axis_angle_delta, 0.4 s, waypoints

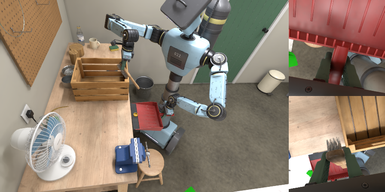R 399 -225 1221, 15 -14 -98, -71 -70 -1, 30. L 259 81 822, 17 -17 -97, -70 -72 0, 22. Camera 1022 336 1851, -59 -35 -73, -60 79 11

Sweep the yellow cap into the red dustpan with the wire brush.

right position: -5.8 -7.6 1.3; rotation: 0.65 0.76 0.02 3.4; gripper: 0.0
left position: 0.7 1.3 0.3; rotation: -0.70 -0.71 0.00 8.1; gripper: 0.0
